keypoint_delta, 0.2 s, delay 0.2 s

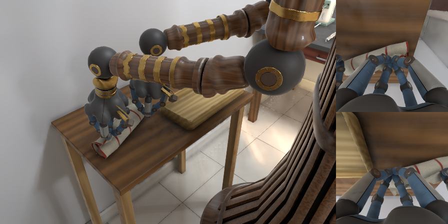R -94 610 811, -14 98 15, -99 -14 2, 0, tips 0 -9 179, 13 0 180, 1 10 180, -12 1 181. L -218 609 698, -14 98 15, -5 15 -99, 0, tips 0 12 180, 14 -1 180, 1 -7 182, -11 1 181. Base. Camera 679, -2 61 79, 100 4 0

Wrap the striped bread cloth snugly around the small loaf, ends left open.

R503503498499500501499500501t500503498i494500496m500494496r508500496 L502506496502500499502500499t500492497i491501496m498509496r509499495 B500500500
